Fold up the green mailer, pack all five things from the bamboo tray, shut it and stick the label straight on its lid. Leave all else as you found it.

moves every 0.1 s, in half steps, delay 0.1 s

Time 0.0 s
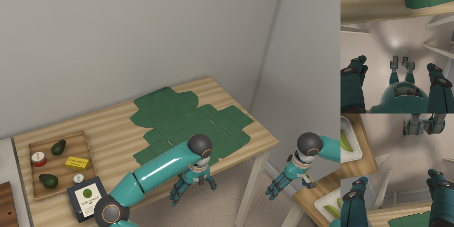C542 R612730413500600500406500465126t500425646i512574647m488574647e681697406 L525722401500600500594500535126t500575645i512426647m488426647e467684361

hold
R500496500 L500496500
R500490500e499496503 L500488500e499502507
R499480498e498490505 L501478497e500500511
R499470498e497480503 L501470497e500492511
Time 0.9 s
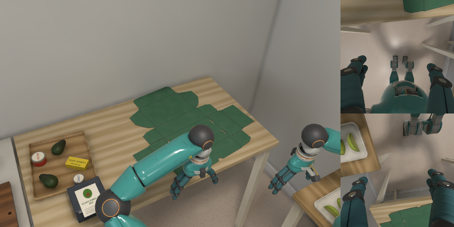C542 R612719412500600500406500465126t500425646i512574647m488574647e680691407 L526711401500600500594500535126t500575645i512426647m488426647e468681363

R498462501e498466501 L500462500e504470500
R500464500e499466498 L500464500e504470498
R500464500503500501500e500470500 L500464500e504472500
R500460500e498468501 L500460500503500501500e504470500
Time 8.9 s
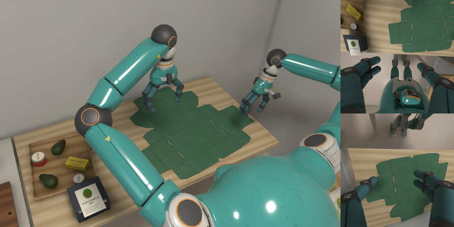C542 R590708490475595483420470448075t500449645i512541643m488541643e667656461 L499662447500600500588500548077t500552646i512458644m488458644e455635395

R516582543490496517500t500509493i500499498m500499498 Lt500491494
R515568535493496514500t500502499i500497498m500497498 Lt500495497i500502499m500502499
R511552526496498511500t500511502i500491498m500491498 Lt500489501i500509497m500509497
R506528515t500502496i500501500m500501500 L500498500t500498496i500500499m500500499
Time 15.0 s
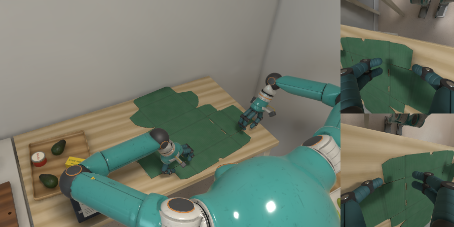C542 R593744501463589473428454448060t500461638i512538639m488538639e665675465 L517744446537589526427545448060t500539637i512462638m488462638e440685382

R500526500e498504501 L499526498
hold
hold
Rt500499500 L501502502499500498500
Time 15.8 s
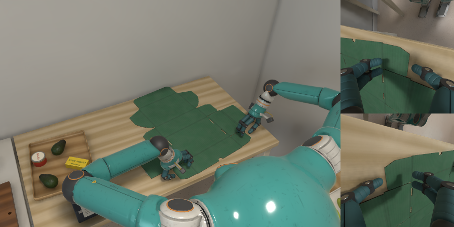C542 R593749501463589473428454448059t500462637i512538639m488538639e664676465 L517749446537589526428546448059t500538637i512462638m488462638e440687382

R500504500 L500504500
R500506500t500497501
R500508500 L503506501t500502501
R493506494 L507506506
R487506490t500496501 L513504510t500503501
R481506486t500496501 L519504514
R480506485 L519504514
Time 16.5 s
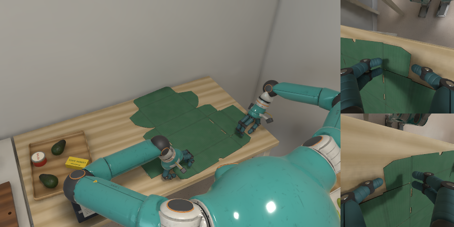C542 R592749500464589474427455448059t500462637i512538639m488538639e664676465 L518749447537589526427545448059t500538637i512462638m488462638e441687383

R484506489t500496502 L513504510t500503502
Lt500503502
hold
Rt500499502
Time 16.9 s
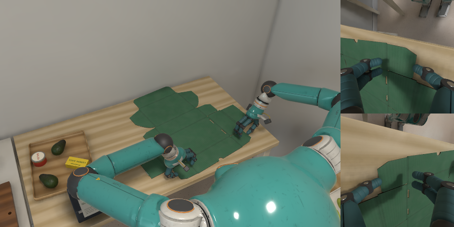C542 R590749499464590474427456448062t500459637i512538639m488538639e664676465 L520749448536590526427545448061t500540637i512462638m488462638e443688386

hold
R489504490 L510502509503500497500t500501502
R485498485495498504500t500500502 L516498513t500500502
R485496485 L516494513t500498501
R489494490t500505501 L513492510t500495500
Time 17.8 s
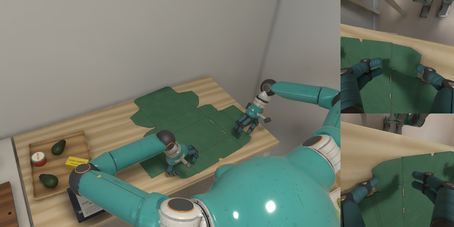C542 R589745497464589473428455448069t500452640i512538639m488538639e664674465 L522746450536589526427545448068t500547639i512462638m488462638e443686388

R484498483497502503500t500515497 L497498497503502497500t500485498
R480500478t500516497 L491498493t500484497
R475500472497502503500t500516497 L487498490503504497500t500484497
R470500465498504505500t500517496 L484500487503506497500t500484497
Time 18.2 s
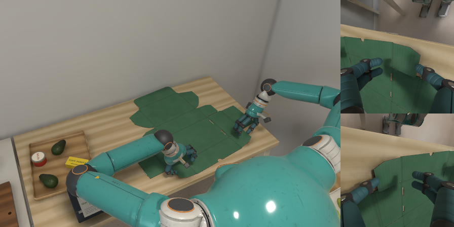C542 R588744495463589474427455449066t500455639i512538639m488538639e665674465 L520745448537589526427545448065t500544639i512462638m488462638e442685385

R467502460498504505500t500518496 L478500485503506497500t500484497
R464502457497504503500t500519496 L476500484503506497500t500484496
R462502453497504503500t500519496 L475498482503506497500t500483496
R460502452496504506500t500519496 L474500481503506497500
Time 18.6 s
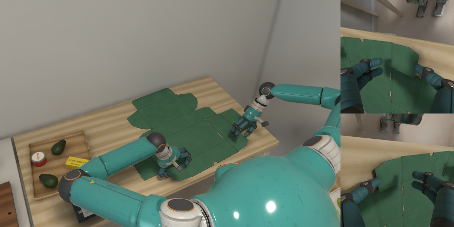C542 R584744489463590476425456451064t500457638i512538639m488538639e665673464 L514745444537589525425545451063t500542638i512462638m488462638e438684379

R460502454496504506500t500519495 L477500482502506495500t500484496
R460502454495504504500t500519496 L478500484502506495500t500484497
R461500456495504504500t500519496 L480498485502506495500t500484497
R465502459496504506500e493502505 L484500487503506497500t500484497
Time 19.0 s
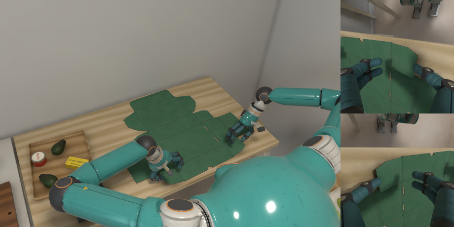C542 R578744482462590477423456454063t500458637i512538639m488538639e665673464 L506745440538590523423545454062t500540637i512462638m488462638e435682371

R466502462496504506500t500519497 L489500490503506497500t500484497
R469502468t500519497 L492500492
R474502474496502506500t500520498 L498500496
R478500479t500520497 L504498500502502495500t500484497
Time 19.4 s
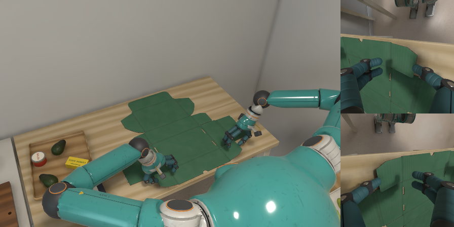C542 R574744476462590479421456457062t500458637i512538639m488538639e664672465 L500745436538590522422544456061t500540637i512462638m488462638e432680365

R479488481t500520497 L513486505e499490503
R475476482 L521472508
R472470481 L527466512t500483497
R472472481 L524470511
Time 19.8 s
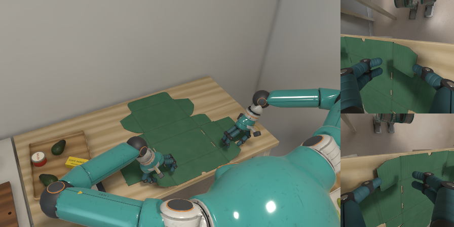C542 R573741475462590479421457457061t500459638i512538639m488538639e664671465 L500742436538590521421544457061t500540637i512462638m488462638e432677366

R493482494 L504480500
R520496511 L484492489t500489499
R535514520t500503501 L505498515t500499501
R531526517t500488503 L546500556t500511503
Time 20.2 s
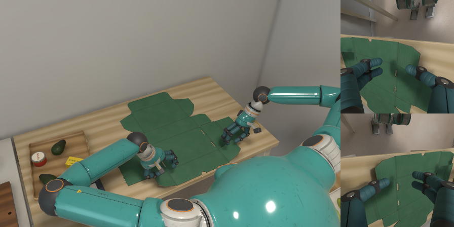C542 R574736476460589478422454457043t500478635i512538639m488538639e666669464 L500737436540589522422545457045t500524635i512462638m488462638e432676366

R520540511t500484503 L574512581t500514503
R509542505 L578520584
R495536498t500493500 L566534576t500506500e551528587
R485526491 L550544566
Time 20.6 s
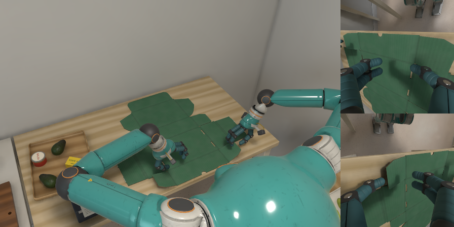C542 R577743477459588477422453458057t500464638i512538639m488538639e667671463 L513739450541589522422546457058t500537638i512462638m488462638e439681382

R474510485499500503500 L531550541
R469494483496500506500 L517548519
R471474484494500511500 L504532505
R474458485494500511500 L502514499
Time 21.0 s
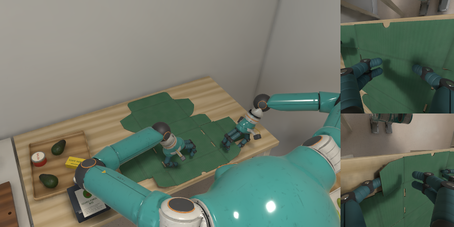C542 R573746475458587476423451458060t500461638i512538639m488538639e665675465 L521749460540589522422546457059t500538637i512462638m488462638e447687392

R474456485494500511500 Lt500504502
R467458484492500512500e495490504 Lt500505503
R461464480493500514500
R455472476493500514500 Lt500506503
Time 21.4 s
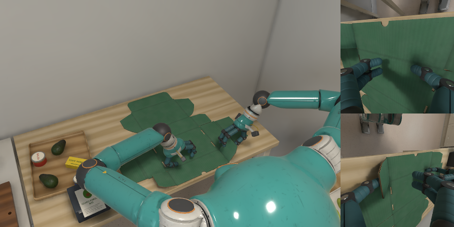C542 R565736471449581472429442461061t500460638i512538639m488538639e664673465 L521749460540589522422545457057t500536636i512462638m488462638e448687393

R451486473492500512500 Lt500506503
R450500474492500512500 Lt500507504
R452516475 Lt500508504
R455530476
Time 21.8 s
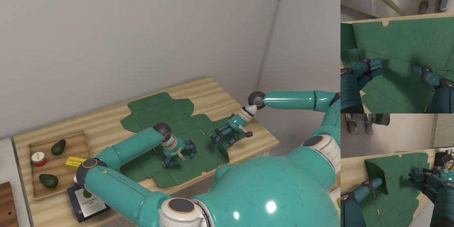C542 R555734465442575468434434464061t500460638i512538639m488538639e659679468 L521749460540589522422545457057t500536636i512462638m488462638e448687393

R463538481t500501500 Lt500508503
R472544486
R483542492t500501500
R489538496 Lt500508502
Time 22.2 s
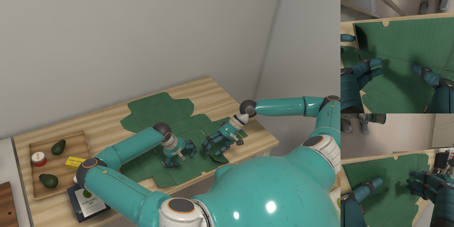C542 R548741461442575467434434464060t500461638i512538639m488538639e655685470 L521749460540589522422545457058t500537637i512462638m488462638e448687393

R495524498
R497512499
Rt500496502
R497508499t500495502
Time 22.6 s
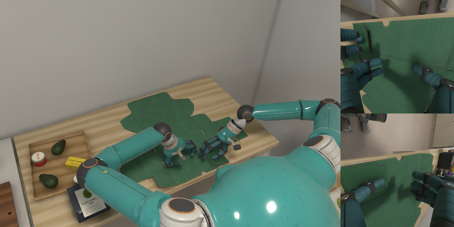C542 R547745461442575468434434464056t500465636i512538639m488538639e653688470 L521749460539589522422545457058t500537636i512462638m488462638e448687393

Rt500493503
Rt500493503
Rt500492503 L499510498
L494486496t500507502
L485460491
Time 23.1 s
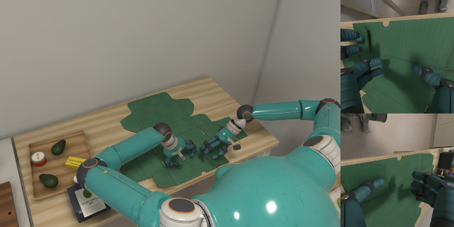C542 R547745461443575468434434464056t500465636i512538639m488538639e653687470 L521749460540589522422545458059t500538636i512462638m488462638e448687393

Rt500491503 L462444468t500503501
L440450437t500497500
Rt500491502 L426466419
Rt500491502 L422480416t500496499e447466397
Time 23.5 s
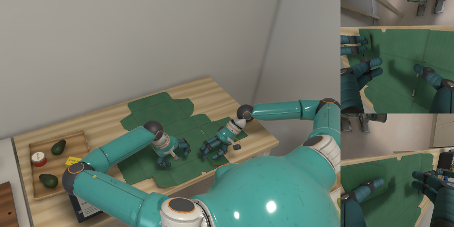C542 R547745461443575468434434464057t500464636i512538639m488538639e653687470 L512739450540589523422546458063t500542638i512462638m488462638e441681384

Rt500491502e500500500 L427500421e458470398
Rt500491502 L434522428
L455538456
L479548483
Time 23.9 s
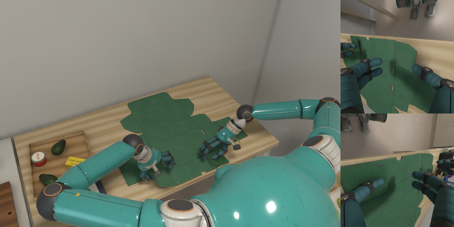C542 R547745461443575468434434464057t500463636i512538639m488538639e653686471 L497740434540589523422546457060t500539637i512462638m488462638e431676363

L502542504
Rt500490503 L516530511
L526512515503500497500
L531494517504500494500
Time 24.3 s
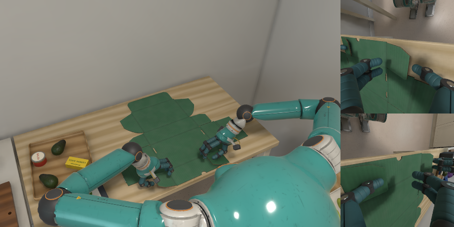C542 R547745461443575468434434464057t500463636i512538639m488538639e653686471 L499747435542588523423548458060t500539637i512462638m488462638e432681363

L529474516505502491500
L524460516506502489500
L527456517507500486500
L532458519507500486500
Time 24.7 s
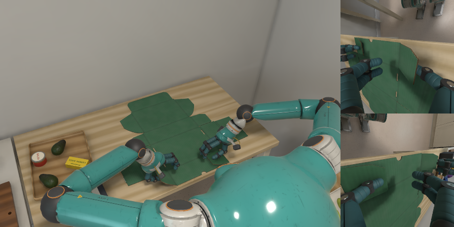C542 R547745461443575468434434464058t500463636i512538639m488538639e653686471 L504741438547584526426554460060t500539637i512462638m488462638e432681364

Rt500489503 L540464522506500489500
L546474526506500489500e507504527
L549486529507500486500t500499500e510512528
L549500529507500486500
